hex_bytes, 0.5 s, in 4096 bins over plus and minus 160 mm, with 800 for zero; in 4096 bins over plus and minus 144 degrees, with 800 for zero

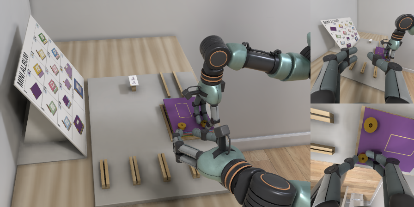R 172 693 866, 0 100 0, -41 0 91, 15, tips 0 -17 145, 12 16 146, -12 15 146. L 87 509 587, -45 20 87, 89 0 46, 23, tips 0 21 145, 12 -20 146, -12 -19 146. Base. Camera 1554, 2 59 81, 100 -3 0

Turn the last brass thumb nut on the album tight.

8148097FF806800B60FFF800800800800800800800800800800800800800800800D0C800800800800800800800800800800800800
